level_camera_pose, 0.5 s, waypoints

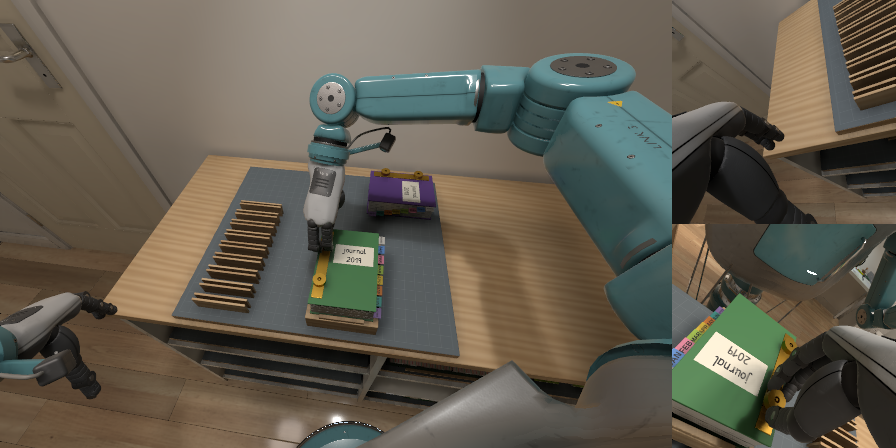R -16 390 291, 0 100 1, -30 1 -95, 12, tips 12 35 123, 24 61 125, 7 62 125. L -338 406 111, 3 100 -8, 39 -8 -92, 96, tips 15 12 123, 21 -106 124, 4 -106 125. Base. Head -23 50. Camera 508, 0 77 64, 100 0 0
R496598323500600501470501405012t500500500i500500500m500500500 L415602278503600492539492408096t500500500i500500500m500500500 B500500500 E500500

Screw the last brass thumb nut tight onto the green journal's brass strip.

R496597323499600501426500433000t509523492i497486496m499489496
